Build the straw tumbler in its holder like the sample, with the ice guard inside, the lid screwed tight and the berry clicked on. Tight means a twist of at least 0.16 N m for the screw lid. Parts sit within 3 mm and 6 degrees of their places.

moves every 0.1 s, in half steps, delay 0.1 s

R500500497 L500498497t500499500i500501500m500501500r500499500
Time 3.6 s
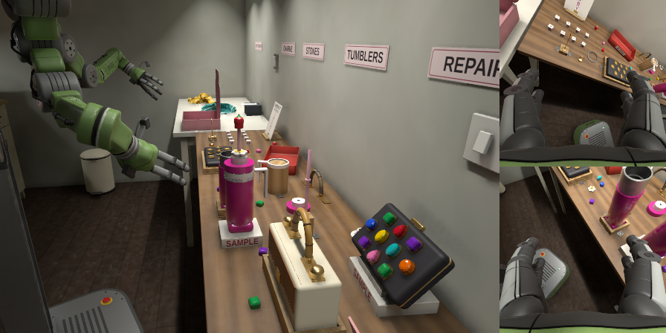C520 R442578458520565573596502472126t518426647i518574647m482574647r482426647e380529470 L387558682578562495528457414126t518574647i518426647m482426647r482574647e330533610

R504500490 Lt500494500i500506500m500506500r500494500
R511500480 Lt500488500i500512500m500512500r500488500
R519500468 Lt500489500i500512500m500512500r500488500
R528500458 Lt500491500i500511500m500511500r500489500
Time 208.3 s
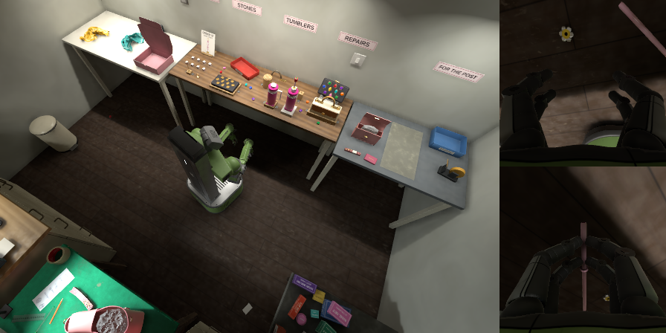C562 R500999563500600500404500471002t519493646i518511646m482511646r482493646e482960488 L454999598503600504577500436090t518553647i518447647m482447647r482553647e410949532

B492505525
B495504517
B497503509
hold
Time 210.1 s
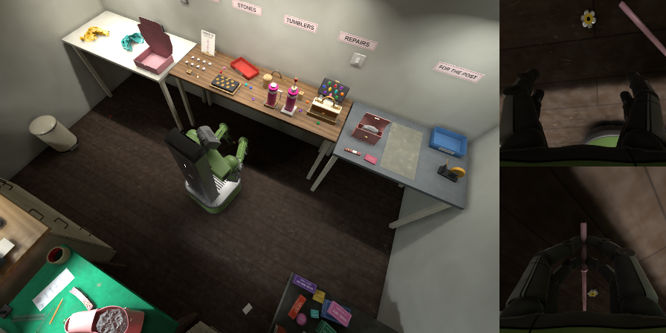C562 R490999567500600500407500464002t519493646i518511646m482511646r482493646e476960492 L441999599503600505581500442126t518574647i518427646m482427647r482573647e400949530

R517486496502492496500 Lt500488500i500512500m500512500r500488500
R533472491505484490500 Lt500489500i500512500m500512500r500489500
R547460489505476486500 Lt500492500i500511500m500511500r500489500
R560446486508468483500 Lt500495500i500511500m500511500r500489500
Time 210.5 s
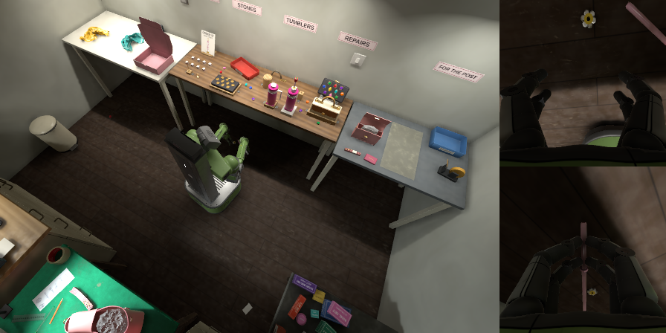C562 R496999566506600503411507454002t519493646i518511646m482511646r482493646e476960489 L441999599503600505581500442101t518559647i518442647m482441647r482559647e400949530

R566440485506464479500 Lt500496500i500512500m500511500r500489500
R568438487506462477500 L502500502500502498500t500495500i500512500m500511500r500489500
R565438489504462476500 L506502505502504496500t500493500i500512494m500512495r500489495
R564438488503462474500 L509504509503508490500t500491499i500512489m500512490r500489491
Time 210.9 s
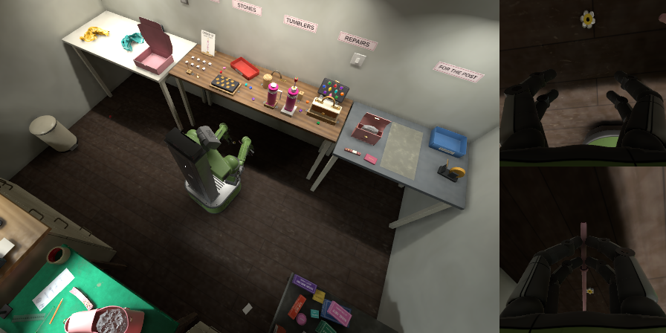C562 R509999563518598511427520435002t519493646i518511646m482511646r482493646e477959484 L441999599504600505581500441084t518554647i518454647m482453647r482547647e400949530

R561438490503462474500 L514506516505514486500t500491499i500512485m500512485r500488486
R561438492501462472500 L518510520508518483500t500491495i500504493m500504493r500495493
R557438496499464472500 L520514524508520481500t500491492i500503494m500504493r500496493
R555438496497466472500 L520518524508520479500t500491489r500497496
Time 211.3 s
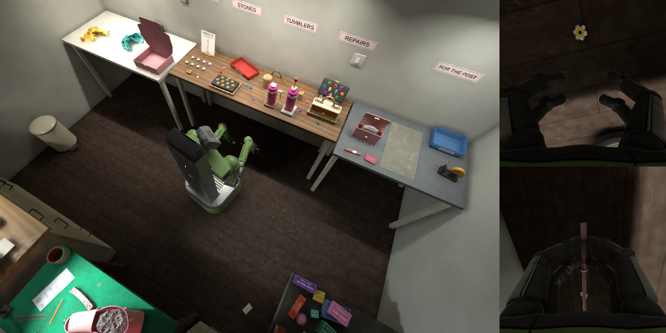C562 R523994561532593519453533418002t519493646i518511646m482511646r482493646e478957480 L445999603515599507574494432059t518542644i518467633m482466634r482534635e399951530

R553438497497466472500 L522520522510520479500t500495493
R552438499495466469500 L522522522512520479500t500497495
R550438501495466469500 L522526524512520481500t500497496
R546438503493466469500 L522528524514520481500t500496497i500501500m500501500
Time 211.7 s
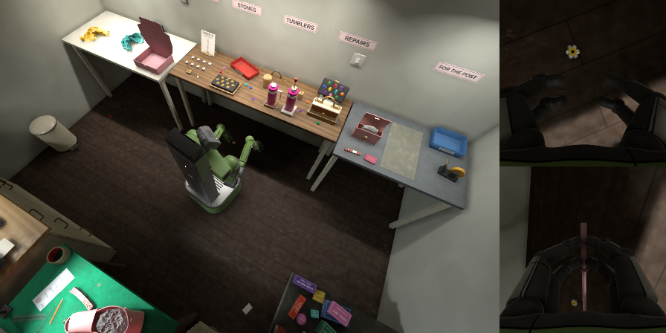C562 R534981561545585526482537409002t519493646i518511646m482511646r482493646e479955479 L450999608531595510561489422050t518535634i518468631m482469630r482531631e399955531

R544440502493468469500 L522530522514520479500t500497501i500506498m500505498r500495498
R544438504491470467500 L522532522514520479500t500501501i500500499m500499500r500501500
R542440506491472467500 L522536524514518479500t500500498i500499500m500499500r500501500
R539438508489472467500 L522538522516518480500i500497501
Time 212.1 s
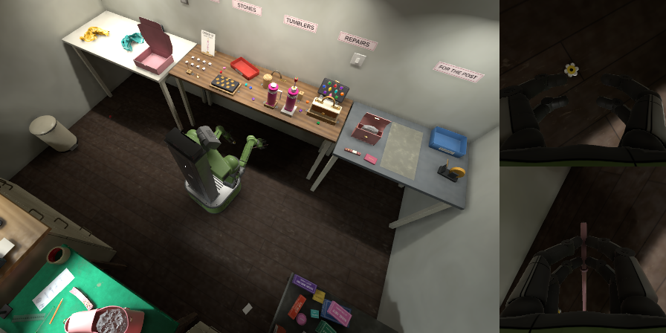C562 R544968562557576532512531406002t519493646i518511646m482511646r482493646e480953478 L456999613545588513547489412046t518532633i518471630m482470630r482530630e398959533

R537438510490472465500 L522540522518518482500
R533438511488474465500 L522542522518516482500
R531440511488476465500 L522544524518516482500
R529444513487478467500 L518542522518514482500
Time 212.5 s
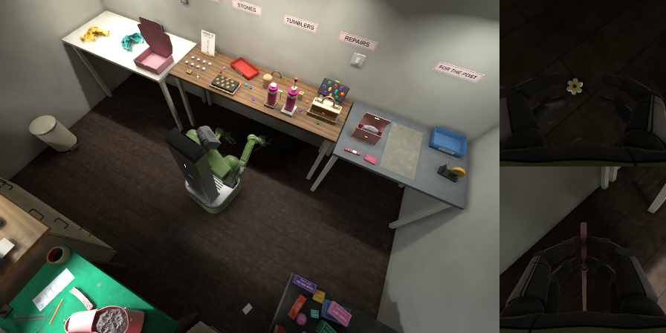C562 R552954565567563538537516408002t519493646i518511646m482511646r482493646e481952479 L461999618559579516534494406047t518532631i518469630m482469630r482531630e398963536

R523450512489482471500 L516538518516512484500
R515464508492488479500 L513528513511508489500
R510478505495492487500 L507516509507506495500
R506488503
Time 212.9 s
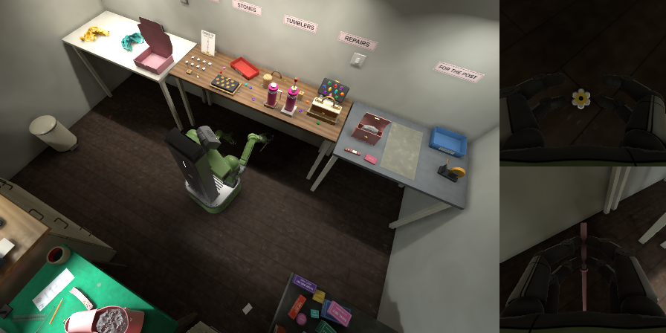C562 R557945567573554542549501413002t519493646i518511646m482511646r482493646e482950481 L464999622568571518526499403047t518532631i518469630m482469630r482531630e399966541

L500502500502500498500
R500500498500500498500
hold
hold
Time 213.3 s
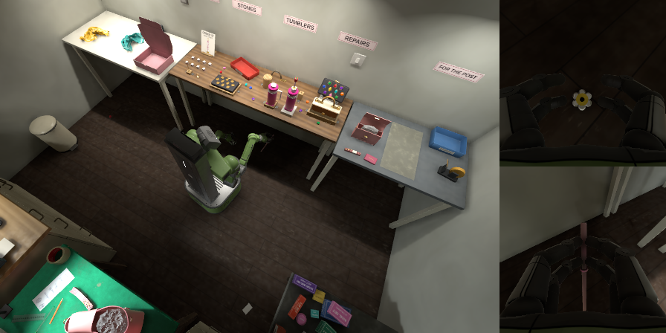C562 R557944567574553542550500413002t519493646i518511646m482511646r482493646e482950481 L464999622569570518526500403047t518532631i518469630m482469630r482531630e399966541

L504510500500498500500
L508524503
L508532503500496502500
L506532503
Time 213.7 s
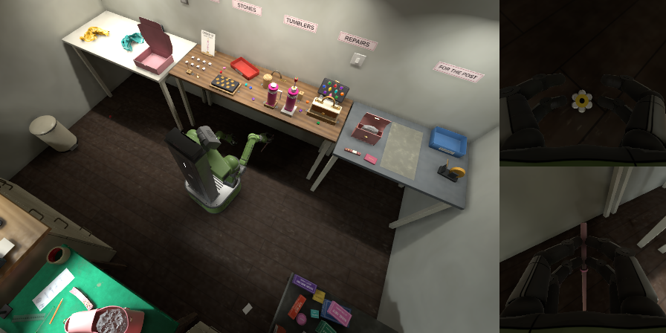C562 R557944567574552542550500413002t519493646i518511646m482511646r482493646e482950481 L466999623568571519527500404047t518532631i518469630m482469630r482531630e400966543

L502528500500498500500
L500520500
L500512500
Lm500499501
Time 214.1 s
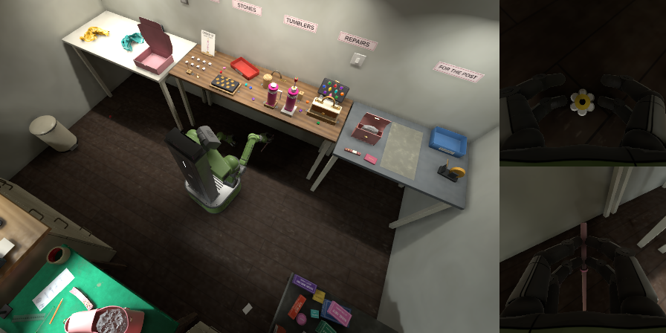C562 R557944567574552542550500413002t519493646i518511646m482511646r482493646e482950481 L466999623568571520528500404047t518532631i518469630m482469630r482532630e401967545

hold
hold
Lt500495500i500505500m500505501r500494501
Lt500490500i500511500m500510501r500489501
Lt500494500i500511500m500510501r500488501
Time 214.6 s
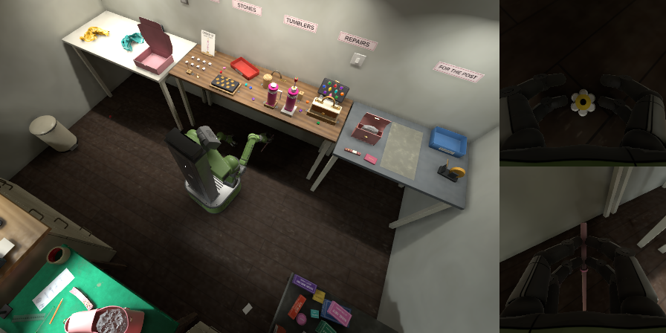C562 R557944567574552543550500413002t519493646i518511646m482511646r482493646e482950481 L466999623568571520528500404038t518527631i518473630m482473630r482529630e401966545

Lt500497500i500505500m500505500r500494500
Lt500499500i500503500m500501500r500499500
Lr500501500
Lt500498500
Lr500499500
Lt500496498i500508497m500508497r500492497
Lt500490494i500518490m500519490r500481491
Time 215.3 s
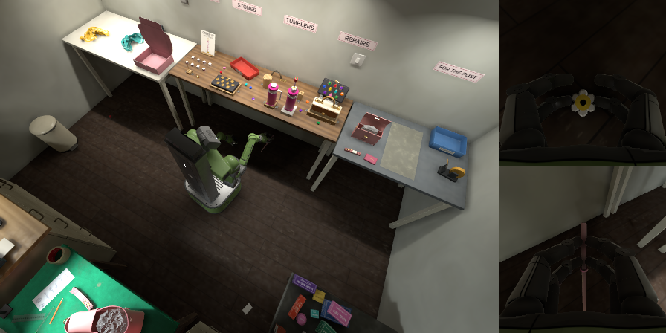C562 R557944567574552542550500413002t519493646i518511646m482511646r482493646e482950481 L466999623568571520528500404026t518522631i518480630m482476630r482525630e401966545

Lt500484490i500525483m500528483r500472484
Li500519487m500528483r500472484
Lt500496499i500506498m500525486r500475487
Lt500509506i500483510m500504501r500494501
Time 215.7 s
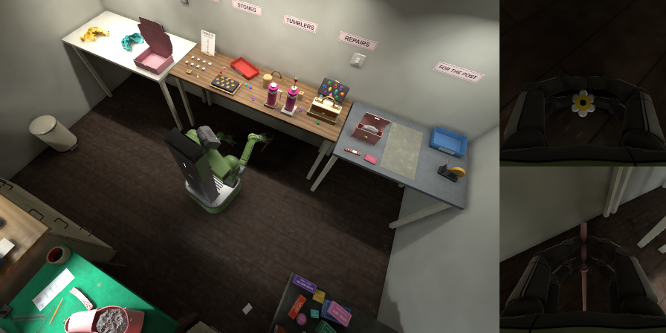C562 R557944567574552542550500413002t519493646i518511646m482511646r482493646e482950481 L466999623568571520528500404000t518511624i518497620m482477630r482524630e401966545

Lt500509506i500483510
Lt500508505m500505501r500493501
Lr500492500
Lm500506500r500491500
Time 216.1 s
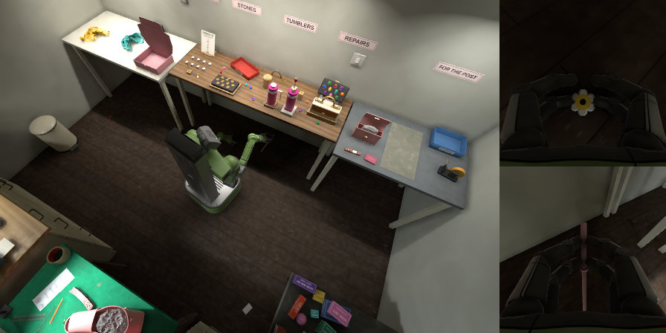C562 R557944567574552543550500413002t519493646i518511646m482511646r482493646e482950481 L466999623568571520528500404020t518519630i518483630m482477631r482524631e401966545

Lm500506499r500490499
Ri500473485m500475487 L500496496m500507499
L500480498m500508498r500489498
L500460500500498500500m500509497
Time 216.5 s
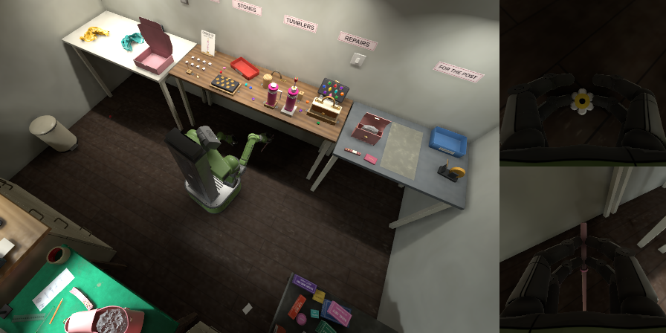C562 R557945567574552542550500413002t519493646i518511646m482511646r482493646e482950481 L466999623567571520528500404023t518520631i518481631m482476633r482523633e401966545

L500442502500496500500m500510496r500490496
L496430504500492500500m500510495r500489495
L491418509500488498500m500511494r500489494
L487412513500482498500m500512494
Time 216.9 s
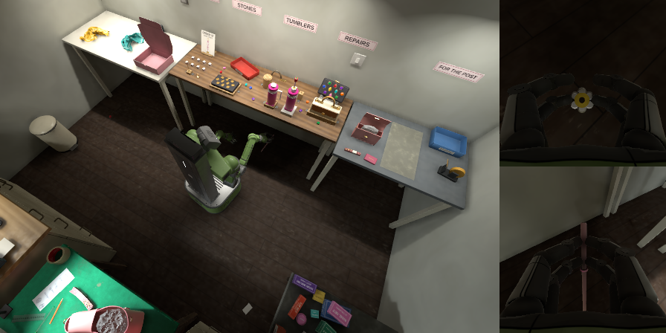C562 R557944567574552542550500413002t519493646i518511646m482511646r482493646e482950481 L465999623566571523532500405023t518520631i518481631m482476633r482522633e399965540

L484406516500478500500m500513494r500488493
L484404516500476500500m500513493r500488493
L484404516500476500500m500514493r500488493
L484404514500476500500m500514492r500487492
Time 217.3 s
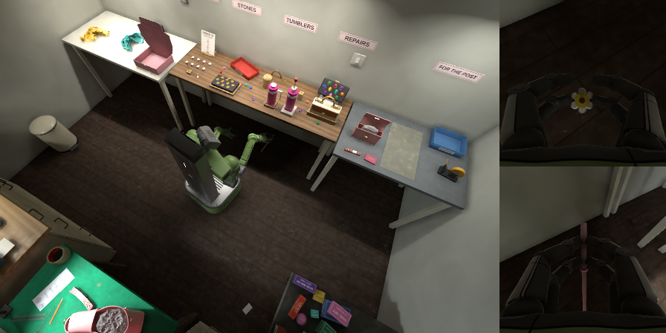C562 R557944567574552542550500413002t519493646i518511646m482511646r482493646e482950481 L462999627562571533548500412023t518520631i518481631m482476633r482522632e397962534

L484402516500476500500m500515492
L484404516500476500500r500486492
L484404516500478500500m500516491r500485491
L484404516500478500500
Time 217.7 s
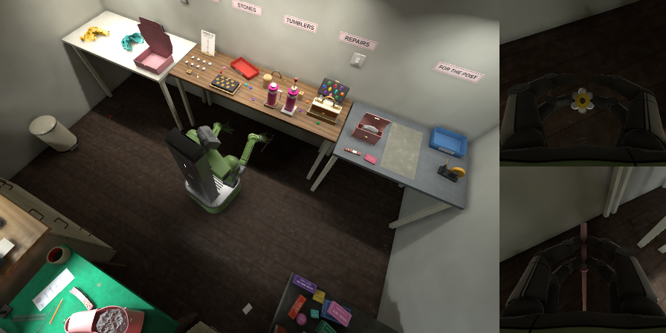C562 R557944567574552542550500413002t519493646i518511646m482511646r482493646e482950481 L458989631554571545564500423023t518520631i518481631m482477632r482523632e397956532

L484404516500476500500m500517491r500484491
L484404516500476500500m500517490r500483491e509476513
L486402517500476500500m500518490r500482491e512478521
Re500502500 L486404517500476500500e514470524
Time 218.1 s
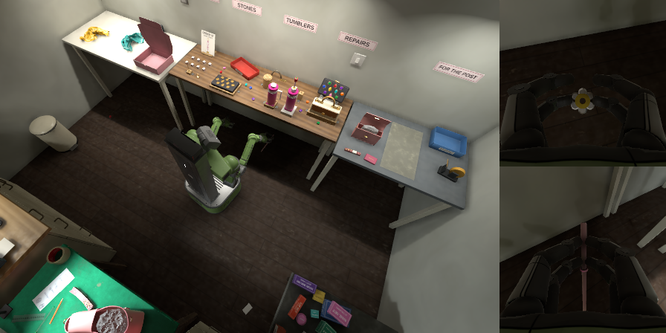C562 R557944567574552542550500413002t519493646i518511646m482511646r482493646e482950481 L454971635547571553575500434023t518520631i518481631m482477632r482523631e398952533

L484406516500476500500m500519489r500481490
L486416515500480500500
L489436509500484502500m500520489r500480490
L493458505500490500500m500520488r500479489
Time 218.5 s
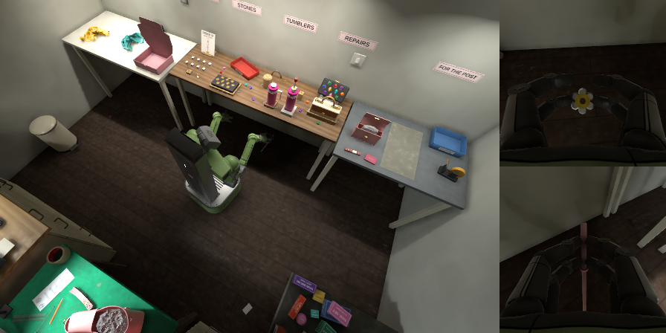C562 R557944567574552542550500413002t519493646i518511646m482511646r482493646e482951481 L451953638538571559584500446023t518520631i518481631m482477632r482523631e401946538

L498480502500496500500m500521488
hold
Lm500522487r500478488
Lr500477488
B500501502
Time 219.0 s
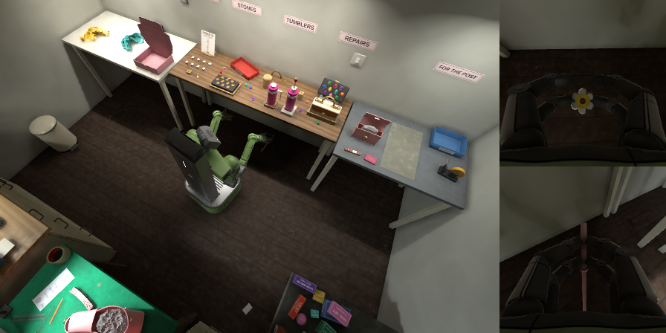C562 R557944567574552542550500413002t519493646i518511646m482511646r482493646e482951481 L451949639536571560586500449023t518520631i518481631m482477632r482523631e402943540

Lm500523486r500476487 B500502506
B501504512
Lm500524485r500475486 B502506519
B502508526
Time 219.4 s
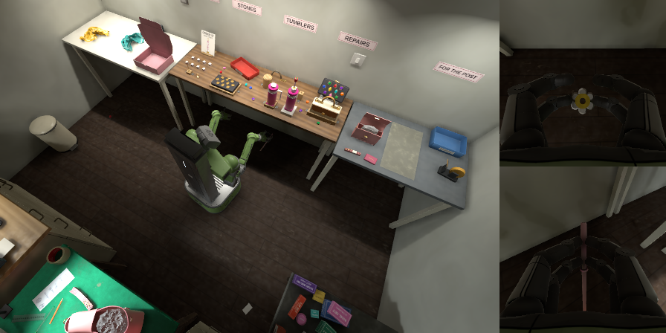C562 R554944571573552544552500415002t519493646i518511646m482511646r482493646e481951483 L446949640535571561587500451023t518520631i518481631m482477632r482523631e400943540

R498498500 Lm500525485r500474486 B502510533
Lm500525484r500473485 B503513539
B504515545
Lm500526483r500473484 B504516551
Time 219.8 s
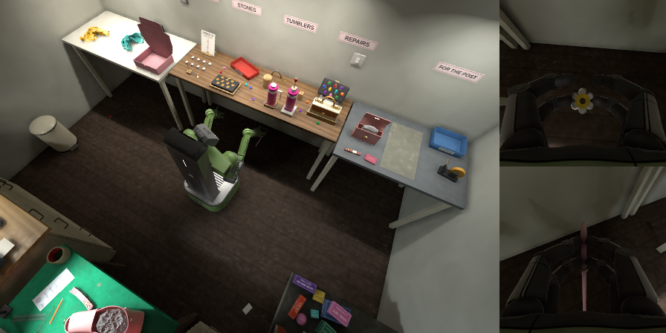C562 R540944588568552552561500421002t519493646i518511646m482511646r482493646e477951492 L425949646528571565592500460023t518520631i518481631m482477632r482523632e390943542

Lr500472484 B503518556
Lm500527483r500472483 B503520561
Lm500527482r500471483 B504521566
Lm500528482r500471482 B505522571
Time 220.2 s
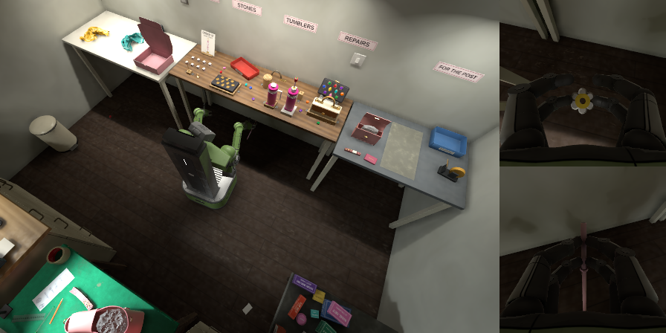C562 R512944613558552562573500432002t519493646i518511646m482511646r482493646e467951507 L389949651517571568597500476023t518520631i518481631m482477632r482523632e373943542

B505524574
Lm500528481r500470482 B505525577
Lm500529481 B505526580
Lm500529480r500470481 B505527583
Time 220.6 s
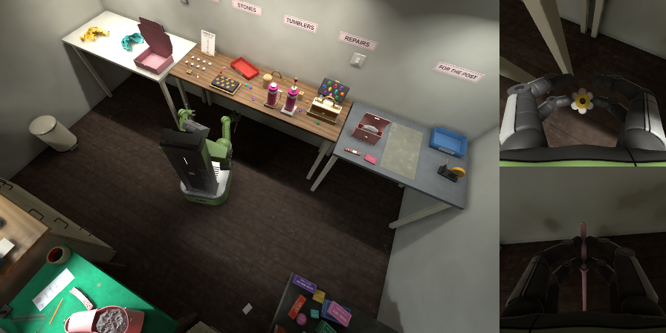C562 R464944641541552575588500452002t519493646i518511646m482511646r482493646e445951528 L336949647499571570600500501023t518520631i518481631m482477631r482523632e346943536

B505527585
Lm500530480 B505528586
B505528586
Lr500470480 B505528587
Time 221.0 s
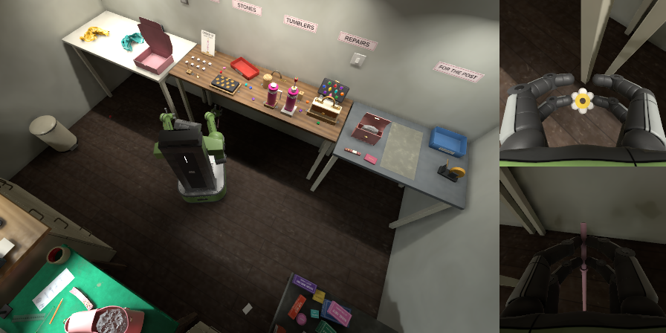C562 R417944655523553582596500473002t519493646i518511646m482511646r482493646e427951539 L291949632484571568597500523023t518520631i518481631m482477631r482523632e328943528

B504528587
B504528586
B505527584
B505526583
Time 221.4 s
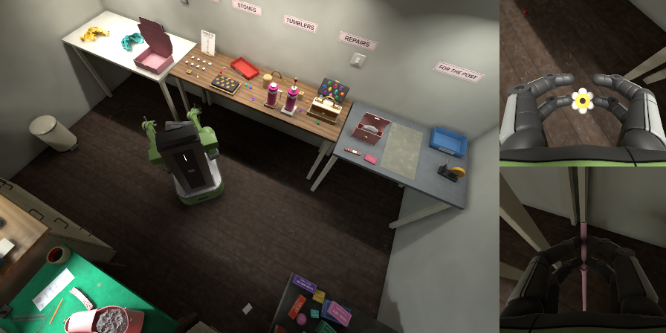C562 R355944656499552585600499501002t519493646i518511646m482511646r482493646e393950548 L240949599465571561587500550023t518520631i518481631m482477631r482523632e302943507

B505526581
B505525577
B505524574
B504522570
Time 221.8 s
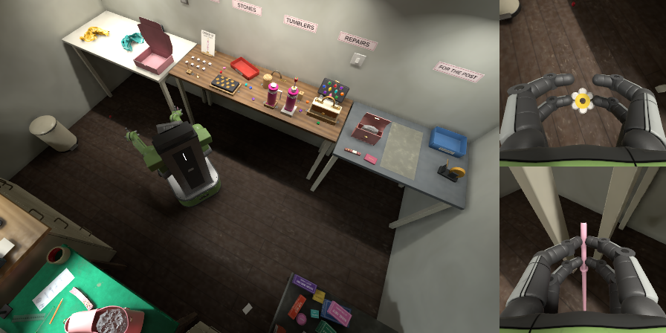C562 R305944645480552583597499524002t519493646i518511646m482511646r482493646e367950549 L207949562452571551573500568023t518520631i518481631m482477631r482523632e289943488

B504521566
B504520561
B504518556
B503516550
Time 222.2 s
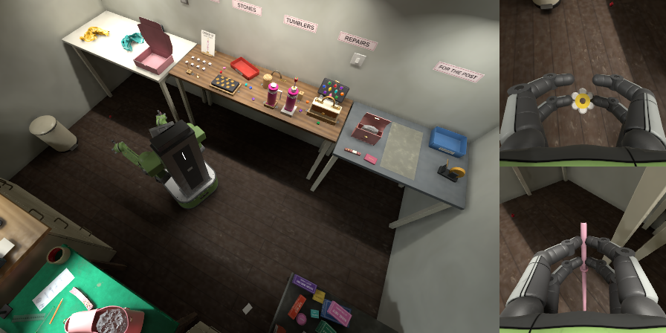C562 R273944630466552578592499540002t519493646i518511646m482511646r482493646e352950546 L189949532444571543561500579023t518520631i518481631m482477631r482523632e283943474

B503514544
B503512539
B503510533
B502508526
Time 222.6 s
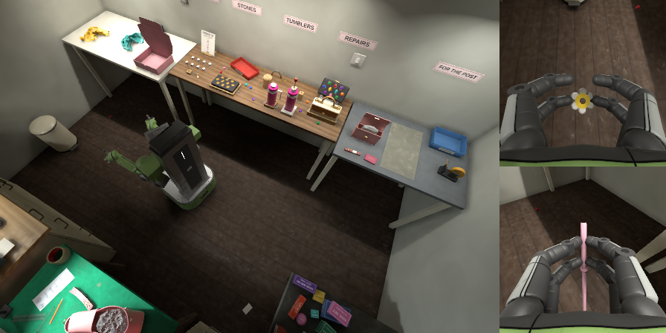C562 R249944615457552573586499551002t519493646i518511646m482511646r482493646e338951541 L179949507439571535550500587023t518520631i518481631m482477631r482523632e279943461

B501506519
B501504513
hold
hold
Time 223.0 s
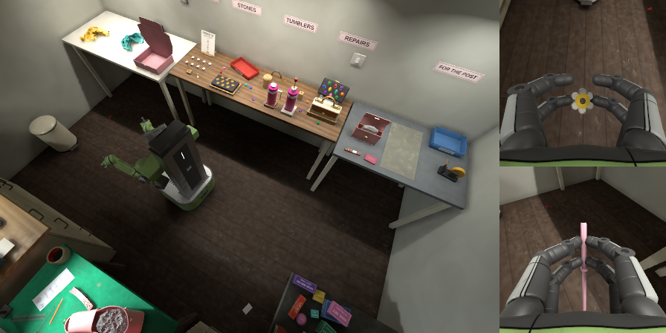C562 R240944608453552571583499556002t519493646i518511646m482511646r482493646e331951538 L176949497437571532545500589023t518520631i518481631m482477631r482523632e278943454

hold
hold
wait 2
R500494500 L500494500
R500486500e500488500 L500486500e500488500
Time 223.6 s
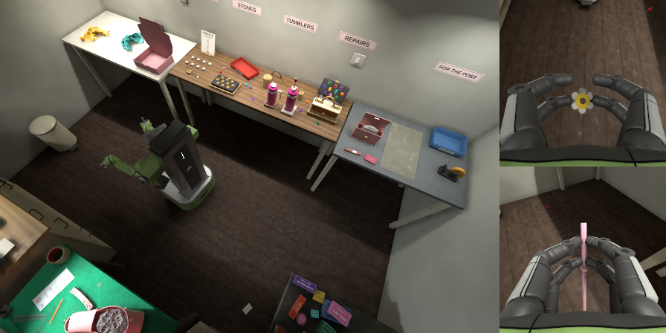C562 R240944608453552571583500556002t519493646i518511646m482511646r482493646e331950538 L176949497437571532546500589023t518520631i518481631m482477631r482523632e278943454

R502480500e500480500 L502478500e500480500
R502472500e502474500 L502474500e502474500
R502468500e500470500 L502470500e500470500
R500460500e500462500 L500460500e500464500
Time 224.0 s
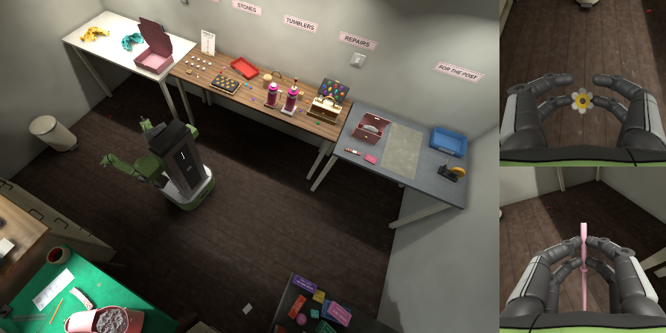C562 R241940608453552571583500556002t519493646i518511646m482511646r482493646e331947538 L176945497437571532546500589023t518520631i518481631m482477631r482523632e278939454

R500456498e498458500 L500454498e498458500
R500450498e498456502 L500450498e498454500
R502448500e496454502 L502448500e498454502
R502450500e498454502 L502450500e498454502
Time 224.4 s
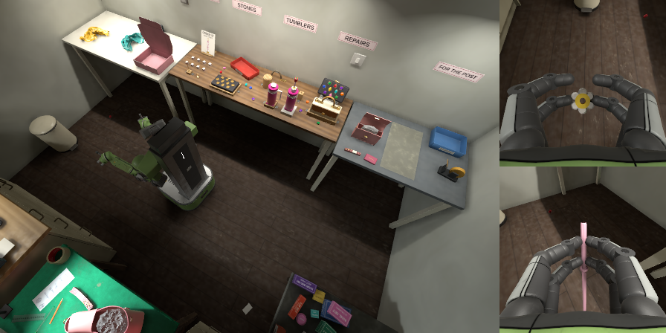C562 R240930608453552571583500556002t519493646i518511646m482511646r482493646e331938538 L175935497437571532545500589023t518520631i518481631m482477631r482523632e277931454

R502454500e500456500 L502454500e500456500
R500456500e500456500 L500456500e500456500
R500454500e500456500 L500454500e500456500
R500454500e500456500 L502454500e500456500
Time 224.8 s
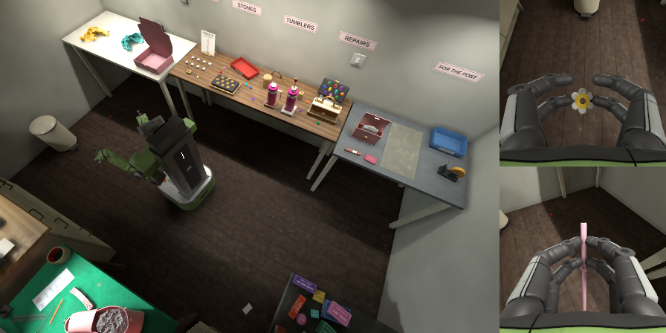C562 R240919608453552571583500556002t519493646i518511646m482511646r482493646e331926538 L175924497437571532546500589023t518520631i518481631m482477631r482523632e277918454

R502454500e500456500 L502454498e500456500
R502454500r500521489e500456500 L502456500e500456500
R502456498e500456500 L500456500e500458500
R502456498e500456500 L500456500e498458500
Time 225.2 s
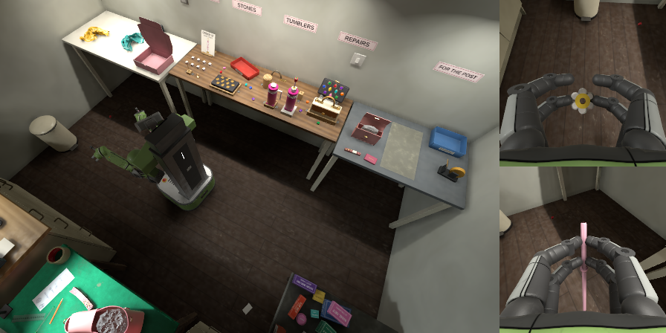C562 R240911608453552571583500556002t519493646i518511646m482510646r482493646e331919538 L176915497437571532546500589023t518520631i518481631m482477631r482523632e277911454

R500458500e500458500 L502456498e500458500
R500454500e498458502 L502454500e500456500
R502456500e498458500 L502454500e500456500
R502456500e500458500 L500456500e498458500
